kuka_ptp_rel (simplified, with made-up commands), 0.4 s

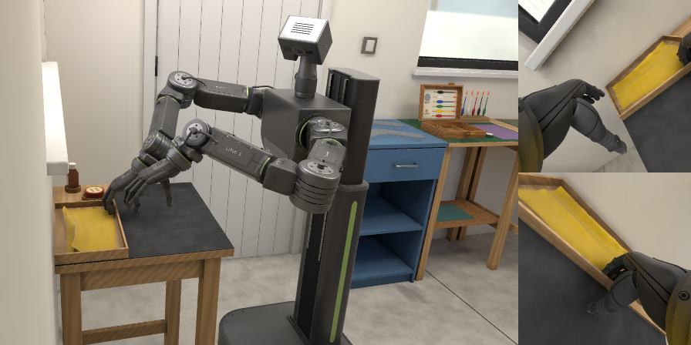R joints 101 8 -116 85 -117 61 -90, 586 36 21, 0 0 -100, 100 0 0, 56, tips 13 5 105, 18 73 105, 3 73 105, -10 74 102, -23 76 91. L joints 83 62 -74 115 57 -73 55, 554 245 131, 11 0 -99, -99 0 -11, 81, tips 12 11 103, 18 -88 105, 3 -90 105, -11 -90 102, -23 -87 87. Torso joints 599. Base. Camera 762 1387 642, -37 -87 -34, -93 36 9

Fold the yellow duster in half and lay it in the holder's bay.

R: PTP_REL {A1 -0.20, A2 -0.05, A3 -0.03, A4 -0.74, A5 0.14, A6 -0.33, A7 -0.58}
R: GRIP(55.8)
L: PTP_REL {A1 -0.01, A2 -0.04, A3 -0.01, A4 -0.08, A5 0.01, A6 0.02, A7 -0.04}
